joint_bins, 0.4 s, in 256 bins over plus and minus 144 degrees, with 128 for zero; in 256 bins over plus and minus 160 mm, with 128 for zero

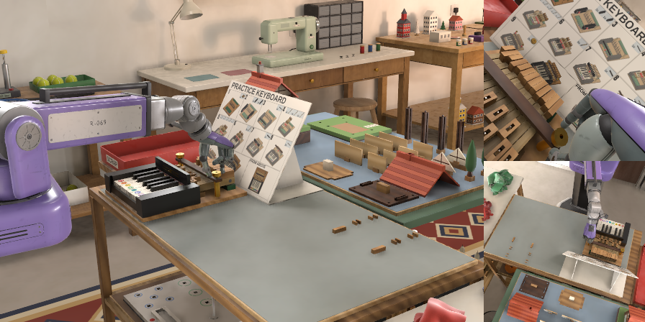R joints -24 83 37 -7 -47 10, 618 255 98, -1 -1 -100, 96 29 -1, 16, tips 14 23 122, 15 71 123, 6 37 87, -9 31 78, -18 32 70. Torso joints 687. Base. Camera -86 -1384 714, 41 86 -31, 90 -44 -4

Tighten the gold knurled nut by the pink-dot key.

135 128 164 158 114 71 43 128 128 128 128 128 128 128 128 128 128 128 128 128 128 128 128 128 128 128
